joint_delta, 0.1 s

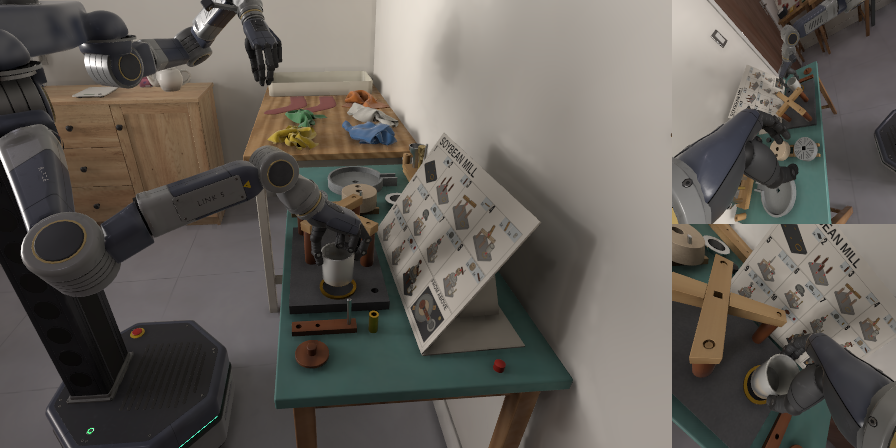R joints 50 63 -75 81 53 -62 12, 607 -241 845, 1 0 -100, 97 25 1, 58, tips 15 10 124, 24 83 125, 6 82 125, -10 42 56, -22 42 51. L joints 61 94 -56 95 113 -89 -22, 441 206 1100, 0 0 -100, -45 89 0, 40, tips 15 -19 124, 24 -74 125, 7 -74 125, -10 -40 66, -21 -39 60. Torso joints 517. Base. Camera 558 -886 1301, 6 86 -51, 100 -7 -1

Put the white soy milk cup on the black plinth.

R501489496496492509497485t501515499i499493500m500493499r500501499l501499501 L500500500500500500500501t500500500r500500500l500500500 B500500500
